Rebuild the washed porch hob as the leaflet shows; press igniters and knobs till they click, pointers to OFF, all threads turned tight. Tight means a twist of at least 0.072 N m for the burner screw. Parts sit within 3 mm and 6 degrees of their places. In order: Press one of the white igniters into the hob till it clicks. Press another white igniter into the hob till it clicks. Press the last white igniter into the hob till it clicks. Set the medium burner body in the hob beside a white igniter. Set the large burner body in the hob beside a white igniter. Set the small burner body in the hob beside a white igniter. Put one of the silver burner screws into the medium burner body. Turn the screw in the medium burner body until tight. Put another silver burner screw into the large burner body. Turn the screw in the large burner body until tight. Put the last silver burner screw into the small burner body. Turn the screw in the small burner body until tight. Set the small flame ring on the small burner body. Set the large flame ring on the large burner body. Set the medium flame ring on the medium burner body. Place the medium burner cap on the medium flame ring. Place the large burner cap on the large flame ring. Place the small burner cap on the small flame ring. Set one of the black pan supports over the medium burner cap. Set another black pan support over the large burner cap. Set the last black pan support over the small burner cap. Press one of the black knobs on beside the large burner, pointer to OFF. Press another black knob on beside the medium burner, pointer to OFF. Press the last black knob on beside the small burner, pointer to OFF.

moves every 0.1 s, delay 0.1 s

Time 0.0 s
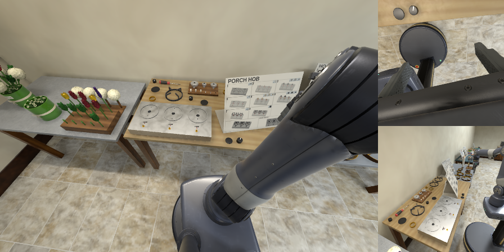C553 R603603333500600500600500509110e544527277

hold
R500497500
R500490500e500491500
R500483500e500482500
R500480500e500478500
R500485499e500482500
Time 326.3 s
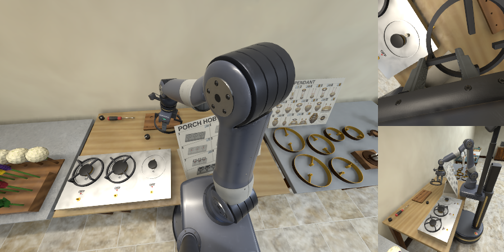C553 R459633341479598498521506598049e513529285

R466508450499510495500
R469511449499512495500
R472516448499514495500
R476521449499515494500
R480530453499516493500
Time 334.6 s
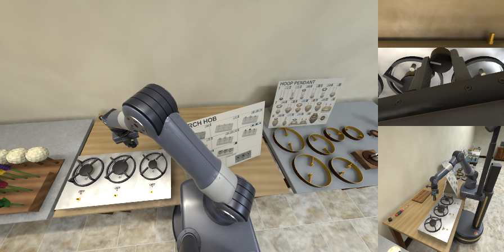C553 R413661327500600501597500523034e474552294

R490491437499542500500
R490493436499542500500
R490494436500541500500
R490496436500539500500
R490501438500536501500
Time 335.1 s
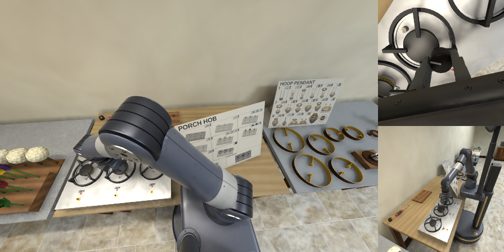C553 R408657292500600501586500449034e473547277

R491510445500532501500
R493517454500527500500
R496521473499518500500
R499520490499509500500
R501513499
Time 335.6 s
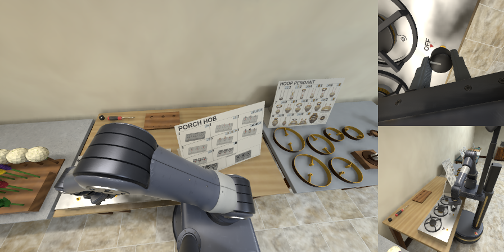C553 R404666273501600500559500419034e467551269

R501504500500501501500
hold
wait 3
R501499501
R501500502
hold
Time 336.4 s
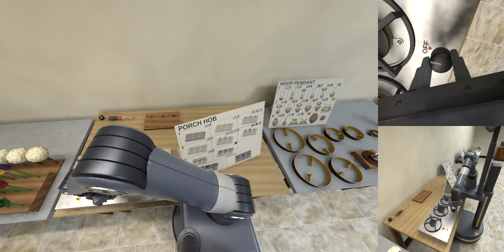C553 R404667273500600500558500419034e466551269

hold
R501499500
hold
R500502499
R498508497
R497511496
R497511497
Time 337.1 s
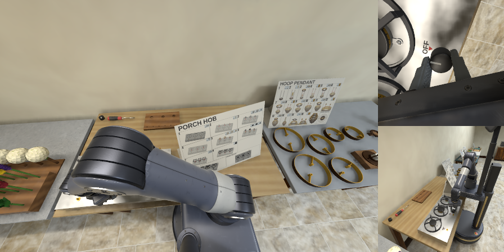C553 R403670272500600500558500419034e464553268

R499510499
R500509500
R501508500
R501509500
R501509500
